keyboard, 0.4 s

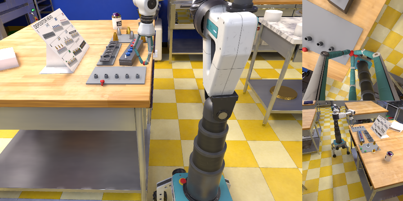R -39 461 1041, -7 100 0, 99 7 -12, 11, tips 0 -15 199, 8 5 199, -10 6 199. Base. Camera 1438, -1 56 83, 100 2 0

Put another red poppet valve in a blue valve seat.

> a24 r12 w41 k1 q2 j14 x11 index 1 -1 1 middle -1 0 0
